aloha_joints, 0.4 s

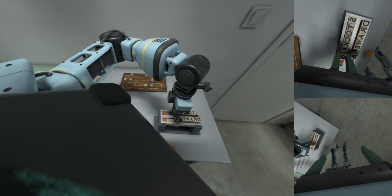R joints 147 35 -74 102 -58 115 -102, 402 -158 394, 0 0 -100, 0 -100 0, 110. L joints 116 41 -86 123 89 -93 38, 411 149 108, 0 0 -100, -69 -72 0, 17. Torso joints 383. Base. Head 50 51. Camera 172 58 479, 41 48 -78, 76 -65 0
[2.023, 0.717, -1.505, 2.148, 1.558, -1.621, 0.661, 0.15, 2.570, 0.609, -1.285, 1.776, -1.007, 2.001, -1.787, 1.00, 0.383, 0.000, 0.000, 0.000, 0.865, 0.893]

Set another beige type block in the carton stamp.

[2.009, 0.706, -1.514, 2.134, 1.539, -1.613, 0.658, 0.00, 2.570, 0.609, -1.285, 1.776, -1.006, 2.001, -1.787, 1.00, 0.383, 0.000, 0.000, 0.000, 0.863, 0.892]
